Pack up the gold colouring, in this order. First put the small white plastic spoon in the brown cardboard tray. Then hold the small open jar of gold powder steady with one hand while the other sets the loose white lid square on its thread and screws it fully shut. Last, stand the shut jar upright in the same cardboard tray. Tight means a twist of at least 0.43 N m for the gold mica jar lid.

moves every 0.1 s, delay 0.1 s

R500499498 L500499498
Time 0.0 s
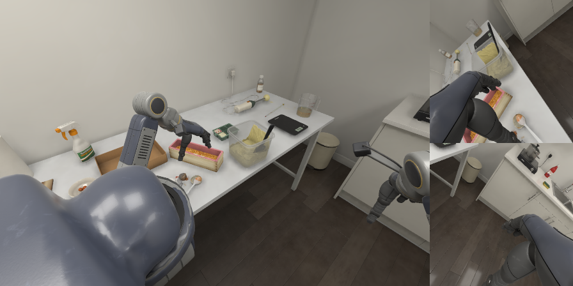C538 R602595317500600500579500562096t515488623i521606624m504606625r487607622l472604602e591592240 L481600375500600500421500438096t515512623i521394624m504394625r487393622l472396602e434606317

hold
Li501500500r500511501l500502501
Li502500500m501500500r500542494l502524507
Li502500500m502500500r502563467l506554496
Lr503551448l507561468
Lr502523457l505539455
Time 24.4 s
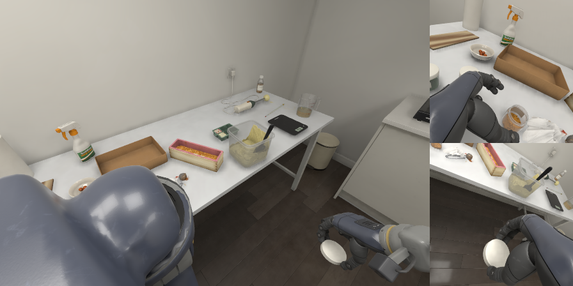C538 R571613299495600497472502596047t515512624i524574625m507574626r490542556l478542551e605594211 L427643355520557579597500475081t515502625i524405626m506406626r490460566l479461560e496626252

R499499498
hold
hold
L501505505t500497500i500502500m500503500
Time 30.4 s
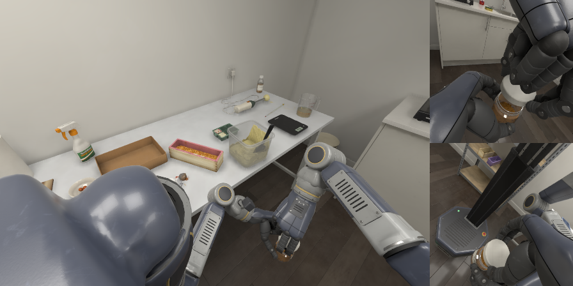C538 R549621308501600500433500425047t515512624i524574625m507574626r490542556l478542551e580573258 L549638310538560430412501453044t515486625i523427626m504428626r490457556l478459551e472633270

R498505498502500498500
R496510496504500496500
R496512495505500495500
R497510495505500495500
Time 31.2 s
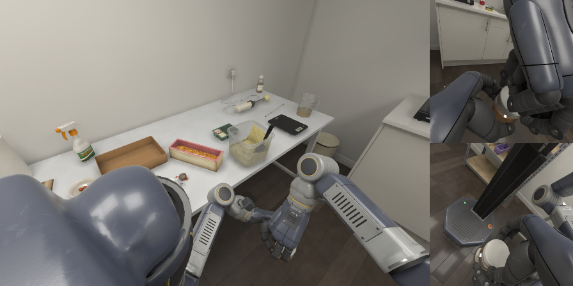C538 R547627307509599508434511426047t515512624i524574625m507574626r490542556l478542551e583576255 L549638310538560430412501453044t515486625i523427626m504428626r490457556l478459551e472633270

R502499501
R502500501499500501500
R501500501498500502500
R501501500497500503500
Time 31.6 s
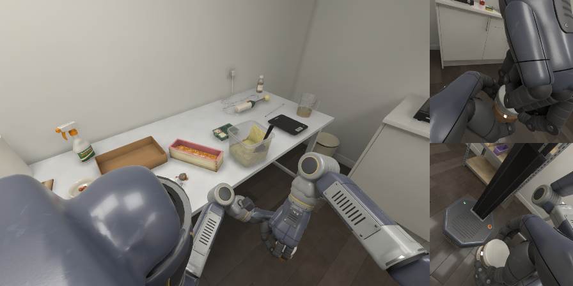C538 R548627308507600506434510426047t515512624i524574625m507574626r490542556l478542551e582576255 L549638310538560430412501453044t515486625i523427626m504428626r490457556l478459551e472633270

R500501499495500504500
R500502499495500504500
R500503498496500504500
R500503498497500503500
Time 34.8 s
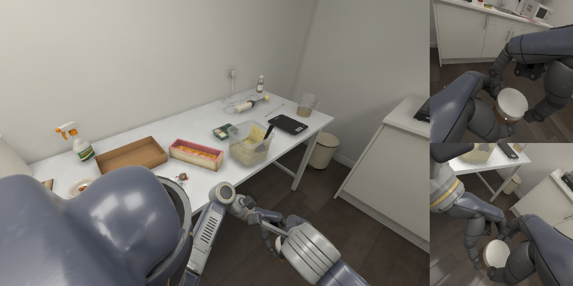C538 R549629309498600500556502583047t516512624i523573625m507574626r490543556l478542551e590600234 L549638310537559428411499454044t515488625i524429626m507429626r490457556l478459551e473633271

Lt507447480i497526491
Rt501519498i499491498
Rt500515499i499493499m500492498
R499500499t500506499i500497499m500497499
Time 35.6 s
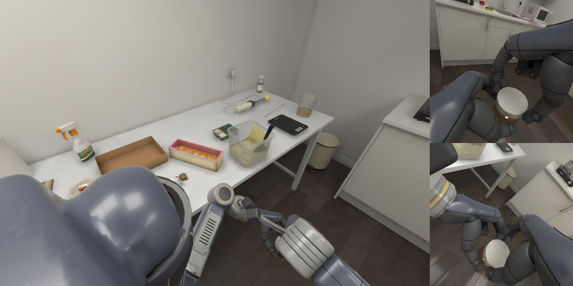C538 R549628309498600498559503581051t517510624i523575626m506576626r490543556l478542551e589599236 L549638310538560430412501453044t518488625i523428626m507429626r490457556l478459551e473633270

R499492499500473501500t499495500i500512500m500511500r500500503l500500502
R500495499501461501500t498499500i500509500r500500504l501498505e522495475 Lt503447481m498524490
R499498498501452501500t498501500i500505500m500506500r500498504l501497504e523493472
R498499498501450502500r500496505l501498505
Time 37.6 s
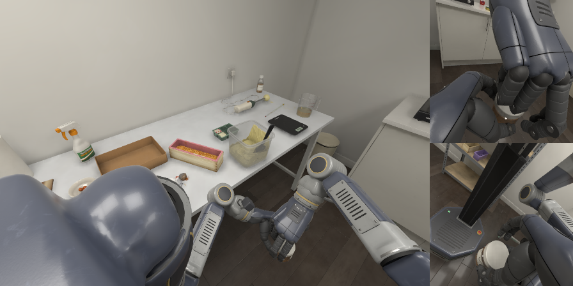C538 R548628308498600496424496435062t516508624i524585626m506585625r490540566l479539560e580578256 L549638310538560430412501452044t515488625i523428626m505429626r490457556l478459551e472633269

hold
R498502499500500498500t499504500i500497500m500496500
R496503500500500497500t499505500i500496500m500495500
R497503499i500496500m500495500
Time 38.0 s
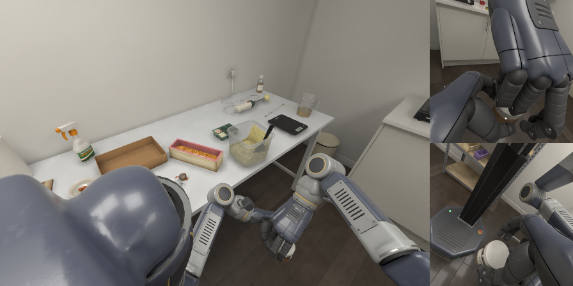C538 R548629308500600496424497435059t516510625i524584626m506583625r490540566l479539560e580578256 L549638310538560430412501452044t515488625i523428626m505429626r490457556l478459551e472633269

Rt499499500i500495500m500495500 Li499525492
R500501498i500495500m500495500
Ri500495500m500495500
Ri500494500m500495500
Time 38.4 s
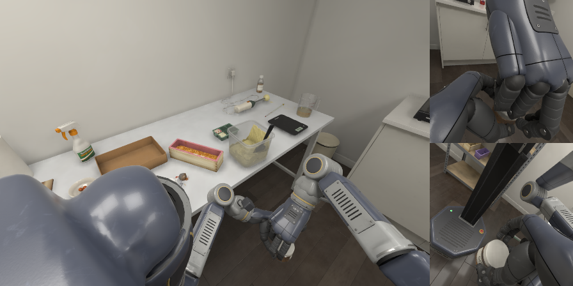C538 R547629308501600496424498435052t517511624i524578626m506577625r490540566l479539560e579578257 L549638310538560430412500452044t513488625i525429626m505429626r490457556l478459551e472633269

R500501499500502500500i500494500m500495500
R500501499500512500500i500494500m500500499 Lt508448481m500526488
R500501499500524500500t499508500i499496499m500496499
R501502499501535499500t502527496i498489497m500488496r500500498l500500498e527515474
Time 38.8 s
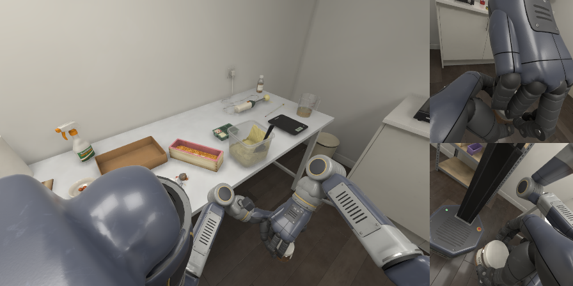C538 R547629308501600496416499445049t515510624i524573626m506575625r490540566l479539560e581579255 L549638310538560429412500452044t512488624i525429626m507428626r490457556l478459551e473633269

R501502499501542499500t506542489i497481494m499480493r500500497
R501501499501545500500t506545486i497477493m499477492l501500497 Lt509448481i495524492m497527488
R500500499501545500500t506545485i497475492m499476491r500500497e524519461
R500500499502545499500r500500497l501500498
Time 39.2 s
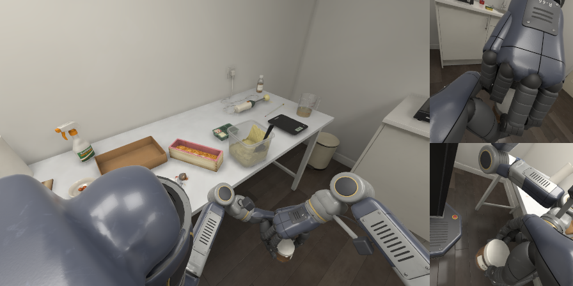C538 R547629308501600497400501503045t515513624i524573625m506574625r490540563l479540557e592587242 L549638310538560429412500453044t513488625i525429626m507428626r490457556l478459551e472633270

R500501500502545499500l500500498 Lt510447481
R500501501501540500500t506546484i497476493r500500497l500500498
R502500502501533500500
R502500503500521499500t513547484i496479494r500501497l500501498e504501491
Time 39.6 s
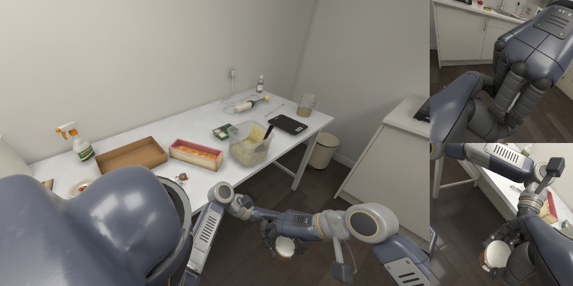C538 R547629308500600499418500557044t510512624i525570625m509573625r490540560l479540555e599593228 L548638311538558428411501454045t514488625i524429626m506429626r490457556l478459551e473633271

hold
hold
Rt511547484i497477493r500501499l500501498
R500501500499503499500
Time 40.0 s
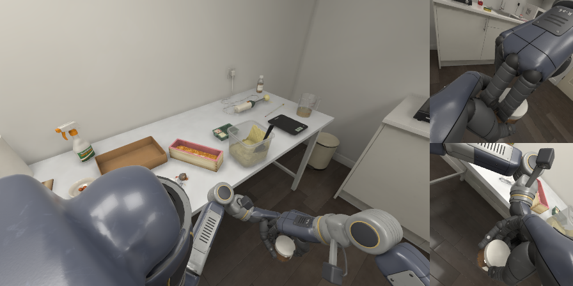C538 R547629309500600500425500566045t514513624i524572625m506573625r490541558l478541553e600594225 L548638310538558428411501454044t515488625i524428626m506429626r490457556l478459551e473633270

R500501500499507499500
R500501500499512499500t511547484r499501499
R500501500499514499500 Lt510447480i497526491
R501501500500514499500
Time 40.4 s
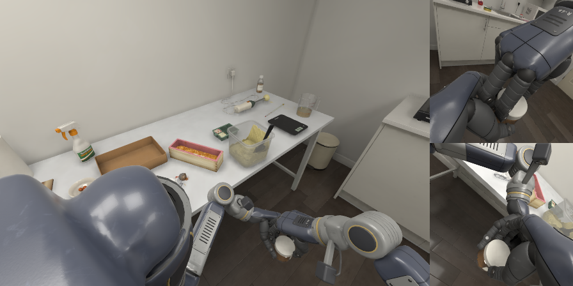C538 R547629309500600499433501574045t514513624i525572625m506573625r490542557l478541551e600595225 L549638310538559429411501454044t513488625i524428626m506428626r490457556l478459551e473633270

R501500500501515499500
R501500500501515499500
R501500499500514500500e501500497
R502500499500514500500t513547483r500501499 Lt513448480
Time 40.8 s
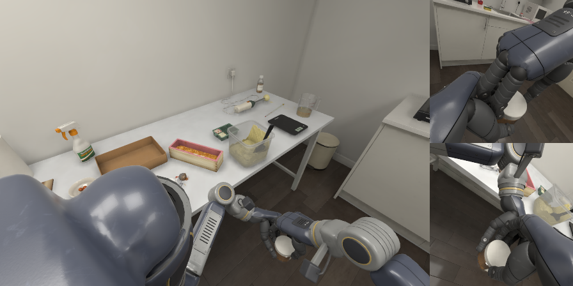C538 R547630309501600499448501585044t513513624i526571625m507574625r490542556l478542551e600596223 L549638310537560429411501454044t513487624i526429626m507428627r490457556l478459551e473633270

R502500500501515499500
R502500500501515499500
R502500500500512500500t516547483i495477492m498476491 Lt514448480m498529486
R502500500500508500500
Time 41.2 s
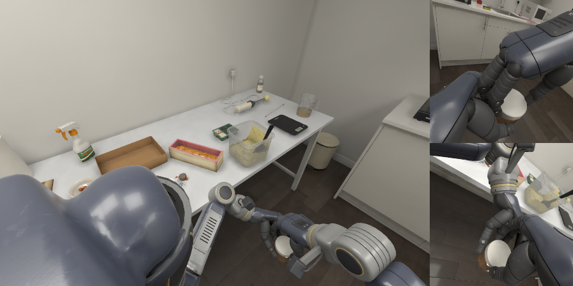C538 R547630309501600500464501593044t511513624i526571625m507574625r490543556l478542551e599596223 L549638310537560429411501455044t513487624i526428626m507427627r490457556l478459551e473633271

R502500500500507499500
R502500500500508499500t518547483 Lt515448480i495527491m500528487
R502500500500507500500
R502500499500507500500t519547483
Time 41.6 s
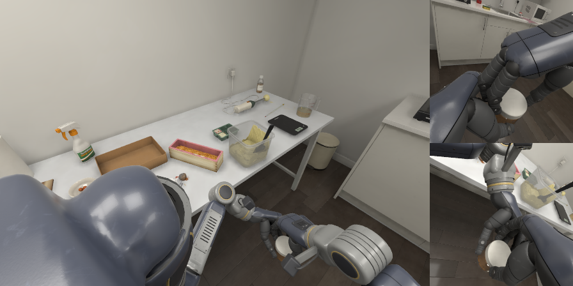C538 R547630309502600500470501595044t512513624i525571625m507574625r490543556l478542551e599597223 L549638310536560429411500455044t513486624i526428626m503428626r490457556l478459551e473633271

R502500499500508500500
R501501500500508500500
R501501500500508500500
R501500500500507500500
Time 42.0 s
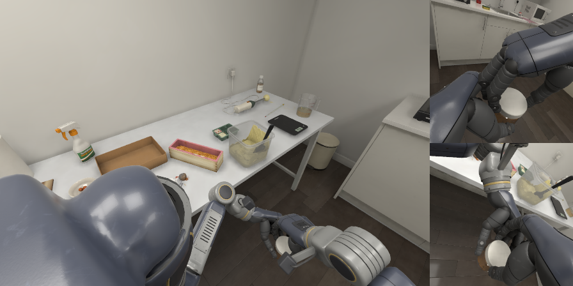C538 R547630309502600500476501597044t513513624i525571625m507574625r490543556l478542551e598598223 L549638310536560428411500455044t514486624i525428626m504428626r490457556l478459551e473633271

R501500500500507500500 Lt515448480i495529490
R501500499500508500500
R501500499500512500500e499500504
R501500500500514500500
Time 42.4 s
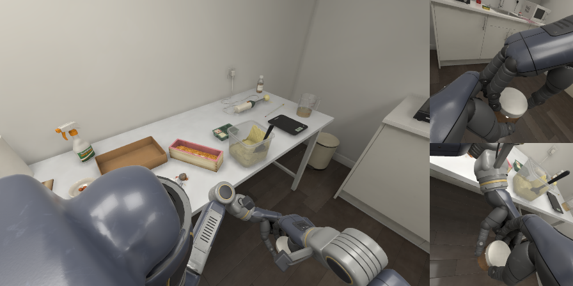C538 R547630309502600500483500599044t513513624i525570625m506574625r490543556l478542551e598598223 L549638310536560428411501455043t515486624i523427626m503429626r490457556l478459551e473633271

R501500500500515500500
R501500500500516499500
R501500499500512499500
hold
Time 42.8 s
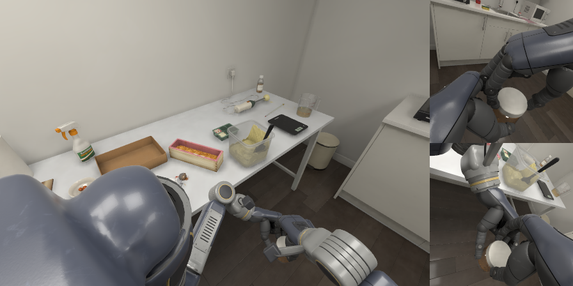C538 R547629309502600500500500600044t510513624i525570625m507574626r490543556l478542551e597599225 L549638310536560428410501456043t515486624i523427626m503429626r490457556l478459551e473633271

hold
R502500500500502500500t516536491i497483495m498480493
R502500500500499500500t506513499i498494499m499493498
R502500499500497500500t500499500i500501500m500501500
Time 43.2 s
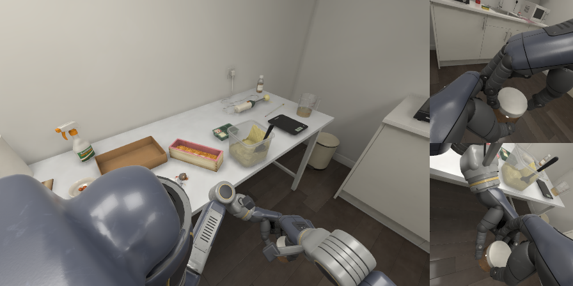C538 R547629309502600500498500600044t509513624i525570625m507574626r490543556l478542551e596599226 L549638310536560428410501456043t516486624i523427626m503429626r490457556l478459551e473633271

R501500499500496500500t502499500i500503500m500502500
R500500499500495500500t504498500i500505500m500503500 Lt505449481m502523489
R500500499500494500500t502497500i500505500m500504500 Lt495450482m502520490
R500498499500494500500t504492500i500512501m500513500r500500503l500500503 Lt489450481m502521490
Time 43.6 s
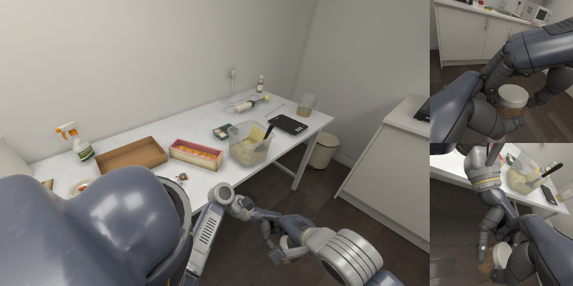C538 R548629309502600500490500600049t509510624i525573625m507576626r490543556l478542551e597598224 L549638310538560429412501453040t534485624i521426626m503434625r490457556l478459551e473633270

R499494499500494500500t504493500i500514500m499518499r500499504l500499503
R499485499500496500500t504497500i499511500m499519498r500498507l501498506
R500476499i499506500m499516499r500499504e506485506
R507474494t502501500m499513498r500501504l500500503
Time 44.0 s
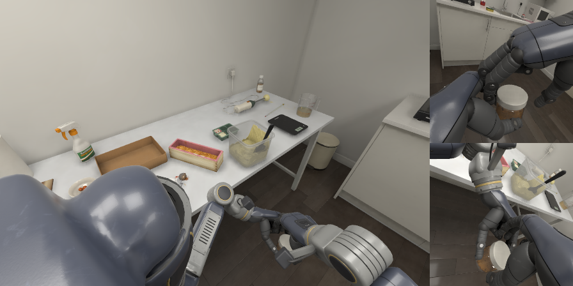C538 R548625308502600500483501599069t513504624i524587625m507589625r490541561l478540556e599597224 L549638311539559430412501452041t529485624i521426626m503433626r490457556l478459551e473633270

R513478488m499509499r500500502l500500502
R511487489t501501501m500496501r500500502
Rm500490502
Rr500499501l501500501
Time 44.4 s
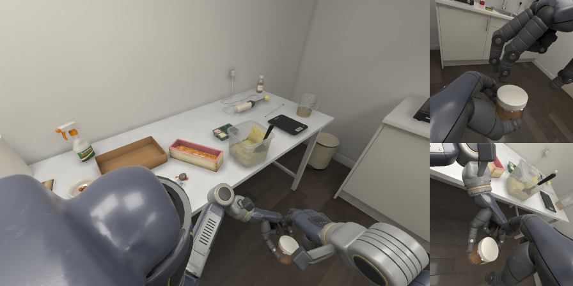C538 R552618305502600500483500599073t515504624i524589626m506596625r490541564l478540558e602593222 L549638310538560430412501453041t529485624i521426626m503433626r490457556l478459551e472633270

R506499493m500495500r500499501 L495499503500497500500
R522497479 L487498507500490500500e502498485
R535496468r500500501 L479498511500483500500
R539496464 L474496514500478500500
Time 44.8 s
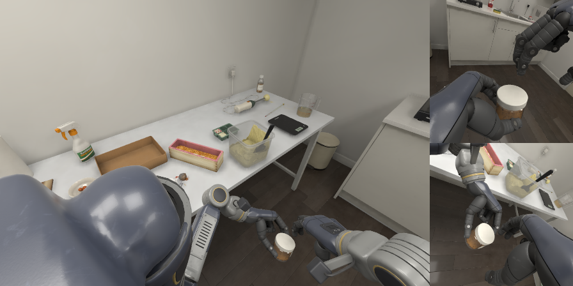C538 R559618299502600500483500599069t515505625i524589626m506589625r490540566l479540559e604594216 L545638312546560434417501444041t529485624i521426626m503433626r490457556l478459551e473633266

R539496464e506502452 L471496516500476501500
R538497465 L470497518500476501500
R538497467 L470498519500475500500
R538496467 L470497519500475500500
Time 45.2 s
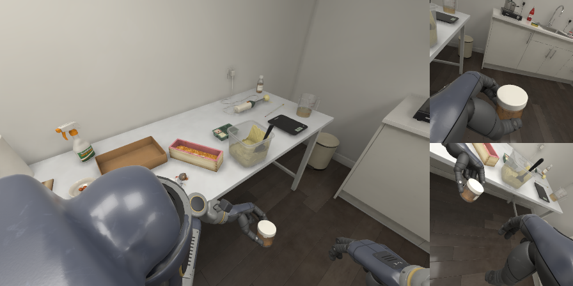C538 R576616285502600501483500599069t515505625i524589626m506589625r490541566l479540559e606596195 L533636322566560455443500418041t529485624i521426626m503433626r490457556l478459551e474629253

R535497468e494500462 L470497518500475501500t493448480i500531490m502524489e515488475
R530497473e494498470 L470497517500475501500e519487477
R522498481e496498481 L471497517500475500500e517487479
R509499492 L471497518500475500500t496448481e515487482
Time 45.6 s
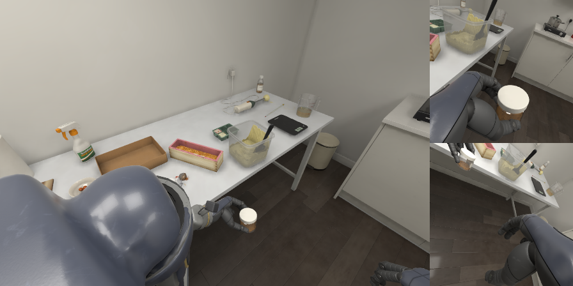C538 R591615272502600501483500599069t515505625i524589626m506589625r490541566l479540559e603597179 L521635331578561483479500402043t524486625i526427627m507431627r490457556l478459551e480624241

R500499499 L471497518500475501500t497455486i495527492m498523490l500499499e515487484
L471497518500475501500t498457487i494525493m498522491e515487486
L472497518500475500500e516488489
L472497518500475500500t500456487e518490492
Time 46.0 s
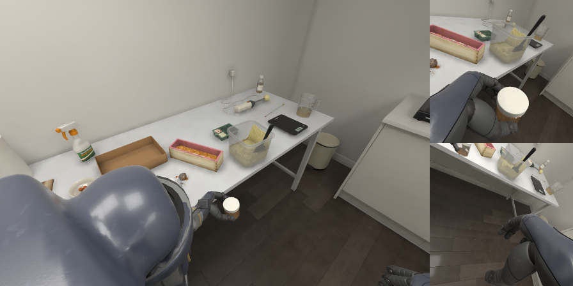C538 R592615271502600500483500599069t515505625i524589626m506589625r490541566l479540559e603596176 L508634340578561513517499401043t519487625i525428627m506431627r490457556l478458550e487618233

R499500499 L472497518500475500500
L472498519499475501500t500454486i497526492m499523490
L470498521500477501500t501456487i497525493m499522491
L466499524500481500500t501454485i496526492m500523490l500500501
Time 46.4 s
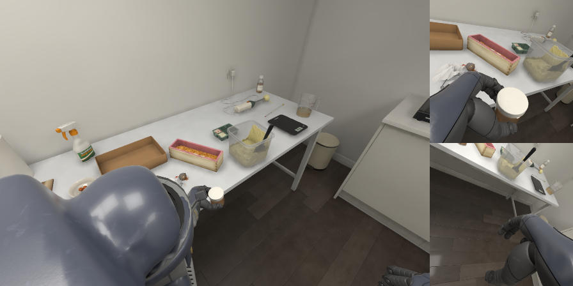C538 R592615271502600500483500599069t515505625i524588626m506589625r490541566l479540559e603596176 L496633350567562541552499415043t517487625i525428627m505431627r490457556l478458550e495615232

L462500527500487500500t502456487i496524493m501522491
L459501529500491500500e493525539
L457502530500494500500e487525542
L457502531500495500500
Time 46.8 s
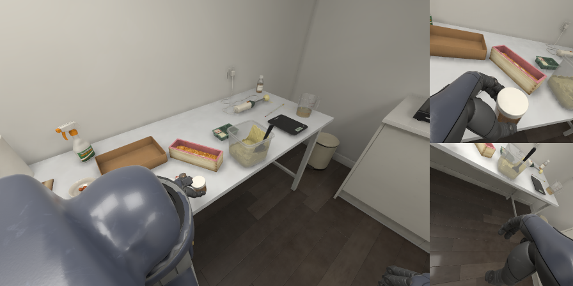C538 R592615271502600500483500599069t515505625i524588626m506589625r490541566l479540559e603596176 L479633362558562553567499426043t517488625i526428627m507431627r490457556l478458551e497622244

L458502531500495501500
L458502530500495501500t502452484i495526491m498524489
L458502530500495500500t503448481i495528490m498526488
L458501530500494500500t504444478i494530489m498528486
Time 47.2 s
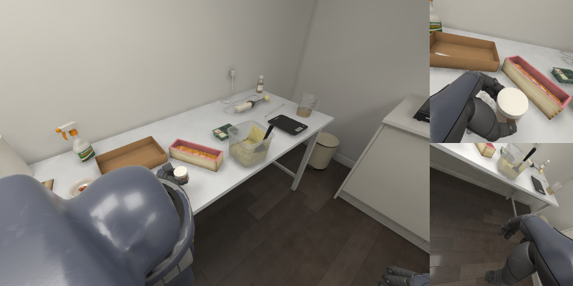C538 R592615271502600500483500599069t515505625i524588626m506589625r490541566l479540559e603596176 L460634376554562556572500431043t516488625i526429627m506431627r490457556l478458551e487631262

L458501530500494500500
L458502530500495500500
L459502530500495500500m496528487
L458502530500494501500
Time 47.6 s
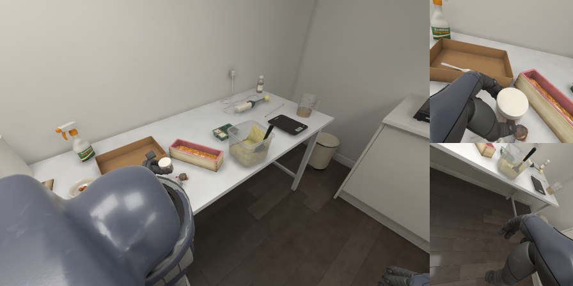C538 R592615271502600500483500599069t515505625i524588626m506589625r490541566l479540559e603596176 L442635390550562560577499437043t516488625i523429626m509431627r490457556l478458551e475634278

L459502530500494501500
L459501530501494501500
L459501530501495500500
L459502530500495500500
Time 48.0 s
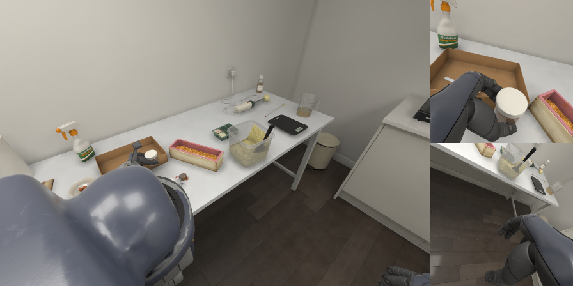C538 R592615271502600500483500599069t515505625i524588626m506589625r490541566l479540559e603596176 L423636404545562564582500443043t516487625i521428626m504431627r490457556l478458551e464631292

L458502530500494501500
L459502530500494501500
L459501530500494501500
L459501530500494501500
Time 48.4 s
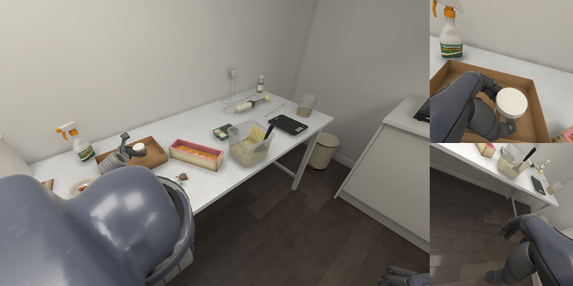C538 R592615271502600500483500599069t515505625i524588626m506589625r490541566l479540559e603596176 L405637418540562567586499450043t516487625i521428626m504431627r490457556l478458551e453624306

L462502528500495500500
L468502523500496500500
L477501515500496501500
L490499506
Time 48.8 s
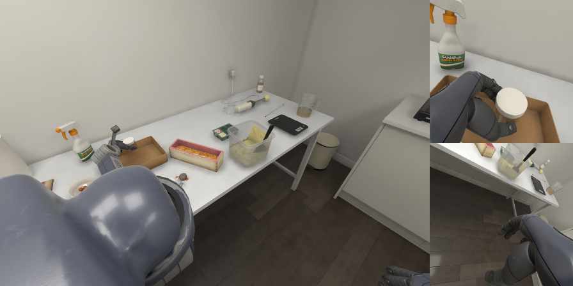C538 R592615271502600500483500599069t515505625i524588626m506589625r490541566l479540559e603596175 L389638430536562570589499455043t516487625i521428626m504431627r490457556l478458551e443612319

Lt504446480i499530490m501526488
Lt503454485i500526492m502522490r500500499l501500499
L500500498t502456487i499524493m502521491
hold
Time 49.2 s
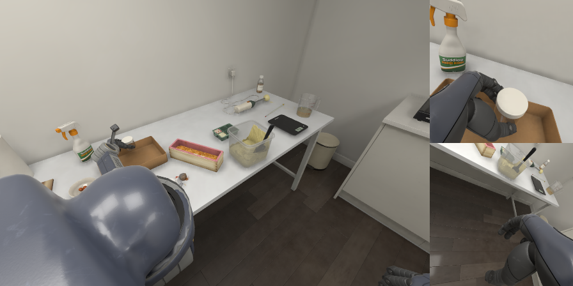C538 R592615271502600500483500599069t515505625i524588626m506589625r490541566l479540559e603596176 L388638431534563570590500457043t516488625i525429627m505431627r490457556l478458551e442609321

hold
hold
hold
hold
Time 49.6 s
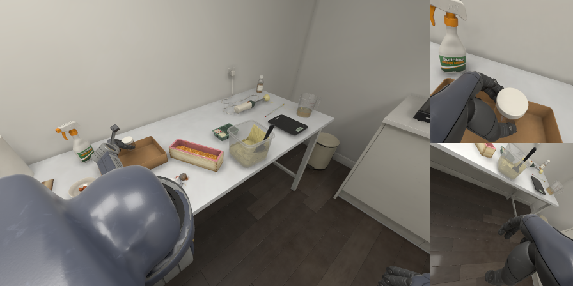C538 R592615271502600500483500599069t515505625i524588626m506589625r490541566l479540559e603596176 L388638431534563570590500457043t516488625i524429627m505431627r490457555l478458550e442609321

hold
hold
L500509499499500501500
L500521499497500502500
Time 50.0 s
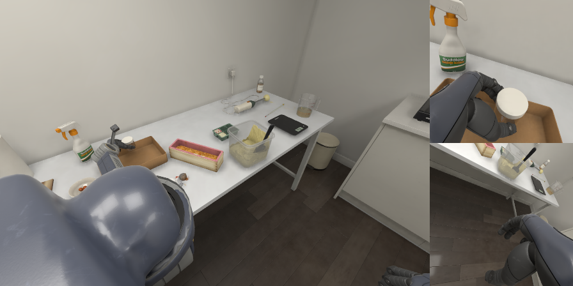C538 R592615271502600500483500599069t515505625i524588626m506589625r490541566l479540559e603596176 L388639431534563570590500457043t516488625i524429627m505431627r490457555l478458550e442609321

L500530499496500503500
L500533498496500503500
L500527498497500503500
L500518499498500502500
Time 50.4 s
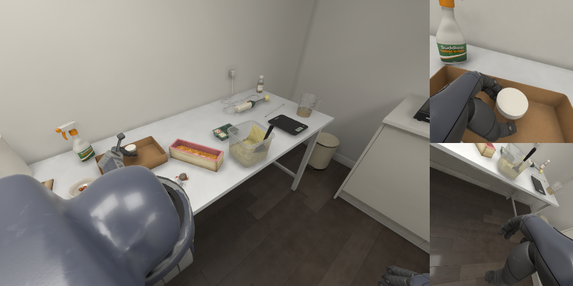C538 R592615271502600500483500599069t515505625i524588626m506589625r490541566l479540559e603596176 L388653431531568566590501456043t516488625i524429627m505431627r490457555l478458550e442608323

L500511499
L500507498
hold
hold
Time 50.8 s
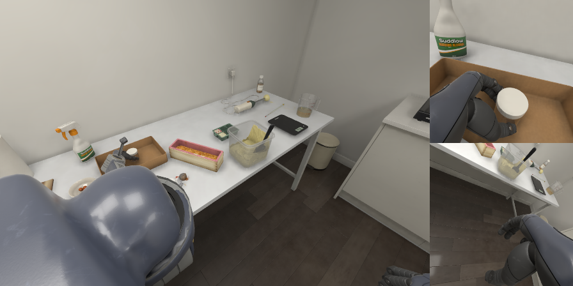C538 R592615271502600500483500599069t515505625i524588626m506589625r490541566l479540559e603596176 L388657431530569565590502456043t516488625i524429627m505431627r490457555l478458550e441606325

Ll500500501
Lt503453485i497525492m500523490
Lt502462491i498520495m500518493
Lt500487499i499507499m500506498l500500499
Lt500501500i500499500m500499500l500500499
Lt500502500i499498500m500498500
Lt500503500i500497500m499497500
Lt500503499i500496499m499496499
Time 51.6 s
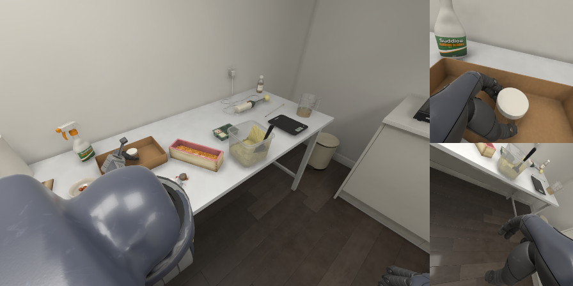C538 R592615271502600500483500599069t515505625i524588626m506589625r490541566l479540559e603596176 L388657431530569565590502457048t517490625i524427627m506429627r490457555l478458550e441605325

L500499499t499505499i500490499m500488499r500503503l500500501
Lt499507499i500486499m501482498r500502506l501501504
Lt499502500i500490500m501487499r500501505l501503507
Lt499499500i500496499m501495499r500501507l501502504
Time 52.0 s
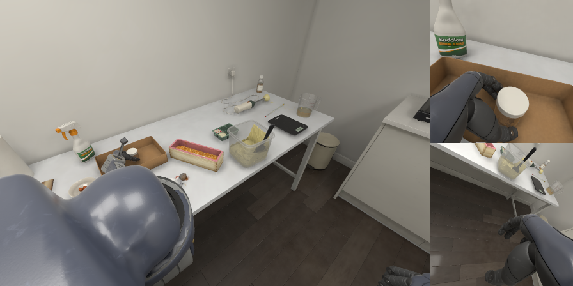C538 R592615271502600500483500599069t515505625i524588626m506589625r490541566l479540559e603596176 L388658431530570565590501456064t516496624i524417626m505417626r490459558l478458551e441605325

L500497499l501501505
L500490499t500498500r500501504l501501503
L500481499m500501500
L500472498l500500502
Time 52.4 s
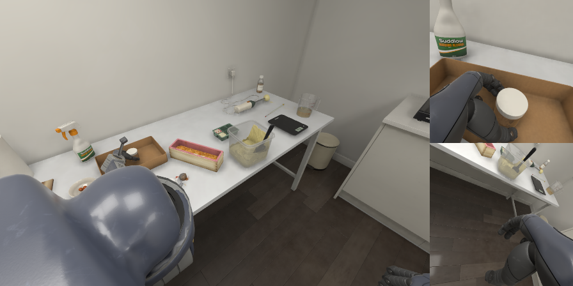C538 R592615271502600500483500599069t515505625i524588626m506589625r490541566l479540559e603596176 L388656431530569565590501456067t515495624i524413625m506412625r490460565l479461558e441606324

L500468498l500500501e499506493
L501467496
L503468492r500500501
L510468480
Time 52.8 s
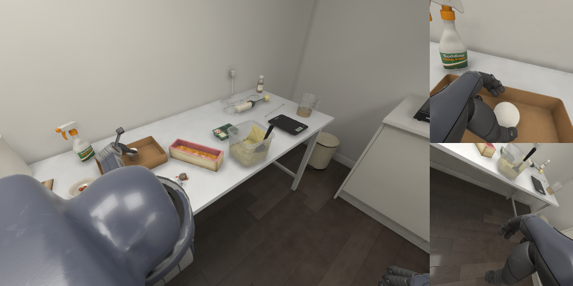C538 R592615271502600500483500599069t515505625i524588626m506589625r490541566l479540559e603596176 L388643430530570565590502457067t515494624i524413625m506412625r490460565l479461559e441609321

L517470469
L519476466
L516482471
L508491484
